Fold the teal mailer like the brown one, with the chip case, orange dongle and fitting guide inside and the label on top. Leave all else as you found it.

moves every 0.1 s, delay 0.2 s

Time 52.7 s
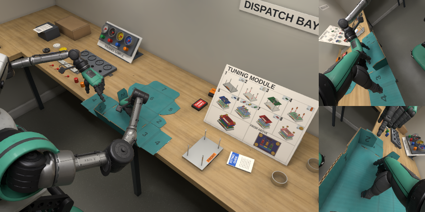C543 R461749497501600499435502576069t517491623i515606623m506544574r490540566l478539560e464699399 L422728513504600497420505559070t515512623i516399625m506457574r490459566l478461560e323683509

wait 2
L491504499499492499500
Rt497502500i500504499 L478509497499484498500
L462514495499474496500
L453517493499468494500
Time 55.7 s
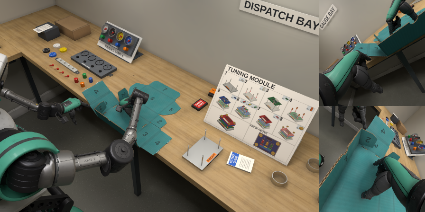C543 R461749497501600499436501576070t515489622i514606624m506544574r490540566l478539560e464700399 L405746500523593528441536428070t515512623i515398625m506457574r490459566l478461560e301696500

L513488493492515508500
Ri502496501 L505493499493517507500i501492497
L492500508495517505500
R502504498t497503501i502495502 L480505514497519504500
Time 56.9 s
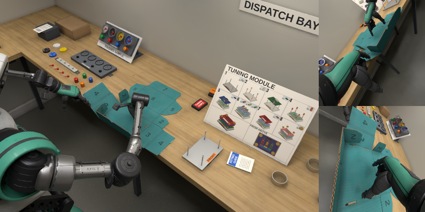C543 R473740487502600499481501598070t515488623i516603625m506544574r490540566l478539560e474699379 L403732501507600502403508476073t515512623i516393623m506457574r490459566l478461560e294679502

R510496493500513500500 L565490503498489504500
L566503504499490503500
L561517505500492502500
L548532506500494501500
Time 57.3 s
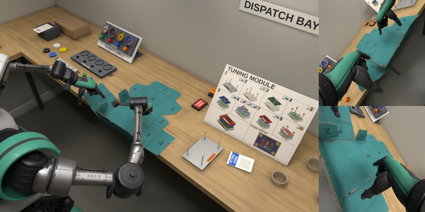C543 R481736482501600500511500599070t515488623i515602625m506544574r490540566l478539560e475698374 L427724501501600499408501461072t515512623i515394624m506457574r490459566l478461560e323685509

L530548505e528518492
R499499500 L513554503e512518492
L503545502
L500532501
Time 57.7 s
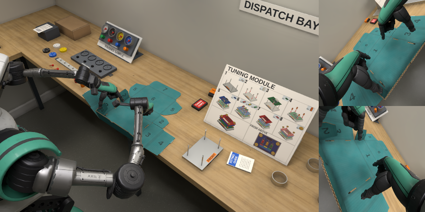C543 R481737482501600500510500599070t515488623i515601625m506544574r490540566l478539560e475698374 L444738503499600499411498455072t515512623i515394624m506457574r490459566l478461560e338692506

L499519500
L500511500
L499505500
hold
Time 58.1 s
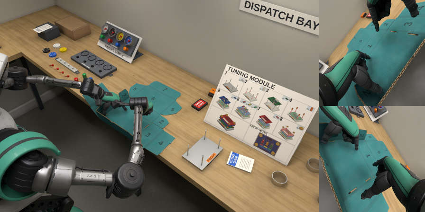C543 R480736482501600500510500599070t515488623i515601625m506544574r490540566l478539560e475698374 L444749503500600499411499455072t515512623i515394624m506457574r490459566l478461560e338695505

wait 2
Lt500499500
hold
Li501501500
hold
Lt500499500
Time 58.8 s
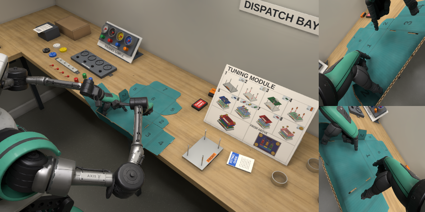C543 R480736482501600500510500599070t515488623i515601625m506544574r490540566l478539560e475698374 L444750503500600499411500455072t515513622i515394624m506457574r490459566l478461560e338696505

R505497497 L500498500t500498500
R512494494500499500500 L500494500500501501500t500497501i500501501
R519490490 L501491496499508500500t500496501
R523488488500498500500 L502490491497518500500t500500501
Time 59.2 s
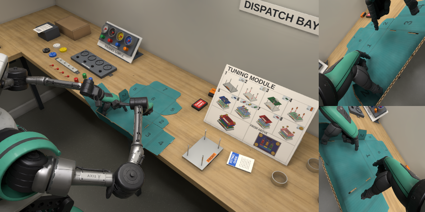C543 R482736481501600500510500599070t515488623i515601625m506544574r490540566l478539560e475698373 L444749503500600499411499455071t515512622i516394623m506457574r490459566l478461560e338695505

R518490490 L504494486495528501500t500502500
R508495495 L505497484493533501500
R501499499 L506500482492536500500
L506500482492537500500
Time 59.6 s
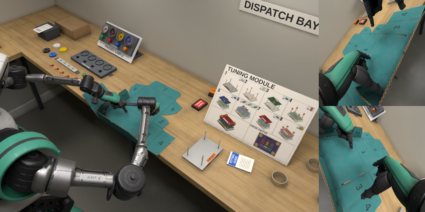C543 R489732477501600500508500600070t515488623i515601625m506544574r490540566l478539560e477696370 L445746499497600495402496481071t515511623i516395624m506457574r490459566l478461560e338693506

L507501481493538500500
L506501481493537500500
L505501481493534501500
L503502481494530501500
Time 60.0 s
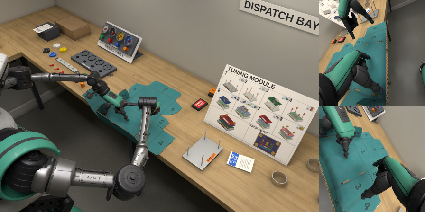C543 R489732477501600500508500600070t515488623i515601625m506544574r490540566l478539560e477696370 L448747491492599487405497532071t515512623i516395624m506457574r490459566l478461560e347695503

L498503483496520500500
L493505486498510500500
L489504489500505500500
L488503491500504500500
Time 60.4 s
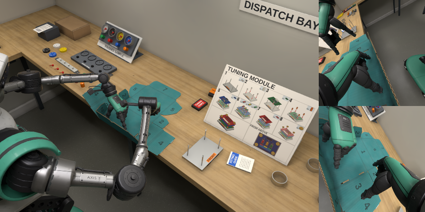C543 R489732477501600500508500600070t515488623i515601625m506544574r490540566l478539560e477696370 L448748484486598483422500563071t515512623i516395624m506457574r490459566l478461560e355696500

L491501494500504500500e494499503
L495500497500503500500
L502496506501498500500
L508493515502491500500
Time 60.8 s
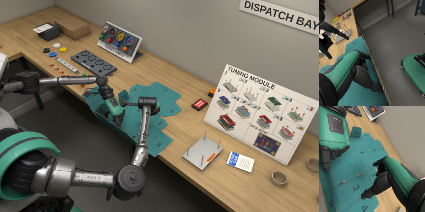C543 R489732477501600500508500600070t515488623i515601625m506544574r490540566l478539560e477696370 L444749481485598484426500568071t515512623i515395624m506457574r490459566l478461560e352697501

L508493520504481500500
L503496519506471499500
L499499517507465499500
L497499516507463498500e472491511
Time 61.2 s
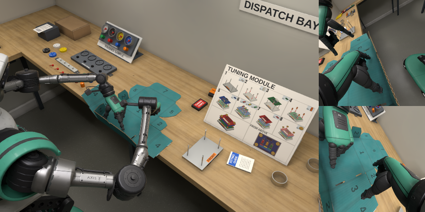C543 R489732477501600500508500600070t515488623i515602625m506544574r490540566l478539560e477696370 L446747487488598486416497554071t515512623i515395624m506457574r490459566l478461560e349695503

Re502496500 L498498516507463498500
L498498516507463499500
L499498516507463499500
L499500515506464499500
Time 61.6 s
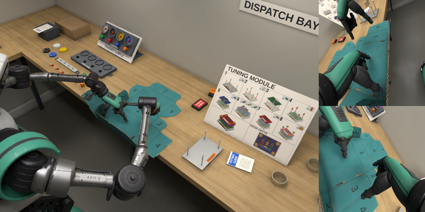C543 R489732477501600500508500600070t515488623i515602625m506544574r490540566l478539560e477695370 L446746494496600492400496505071t515512623i515395624m506457574r490459566l478461560e339692506

L500504512505472499500
L500508508503482499500
L500511504502491500500
L499511501
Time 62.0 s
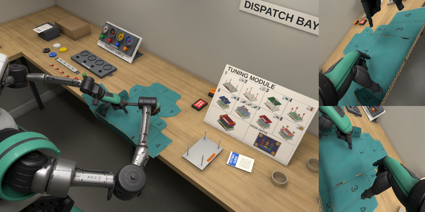C543 R489732477501600500508500600070t515488623i515602625m506544574r490540566l478539560e477695370 L446747500499600498407499463071t515512623i516395624m506457574r490459566l478461560e339693506

L500507500
hold
hold
hold
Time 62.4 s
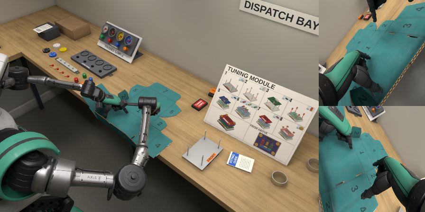C543 R489732477501600500508500600070t515488623i515602625m506544574r490540566l478539560e477695370 L446750500500600500409500458072t515513623i515395624m506457574r490459566l478461560e339694505

hold
Li499499500
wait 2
Lt500499500
hold
R502499501499502500500t500510502i500496501 L499504500t501498500
R506497502496508501500t500515502i500490501 L499505500i501498499
R511494504492516502500t500516501i500489500 L499506500
